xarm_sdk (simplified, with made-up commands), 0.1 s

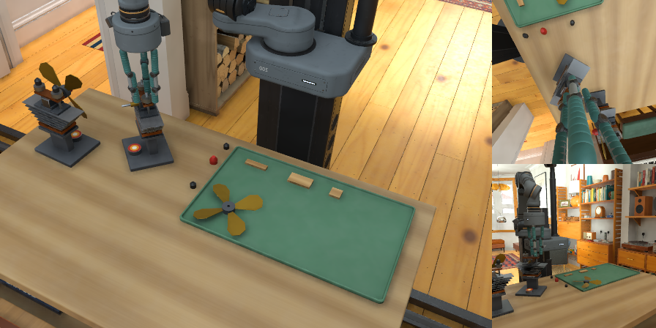R 434 -206 205, -1 1 -100, 88 48 0, 35. Base. Camera 1233 449 899, -67 -32 -67, -45 89 3
arm.set_servo_cartesian([434.0, -206.1, 205.0, -179.8, -0.6, 118.7])
arm.set_gripper_position(231)
base.move(0.0, 0.0, 0.0)

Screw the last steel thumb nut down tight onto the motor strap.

arm.set_servo_cartesian([434.0, -206.1, 205.0, -179.8, -0.6, 133.7])
